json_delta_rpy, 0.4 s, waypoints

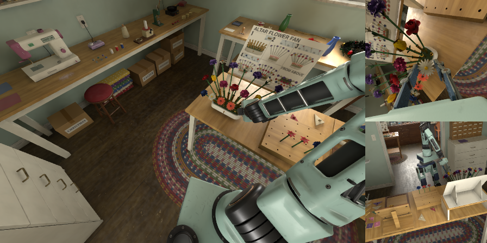R 538 -16 217, 67 -6 -74, -70 -36 -61, 50. Base. Camera -12 158 787, 54 18 -82, 32 -95 0

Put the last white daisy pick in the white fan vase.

{"arm": {"position": {"x": 10.5, "y": -0.5, "z": -15.8}, "grip": 0.31}, "base": {"forward": 0.2, "left": 0.0, "turn_left": 0.0}}
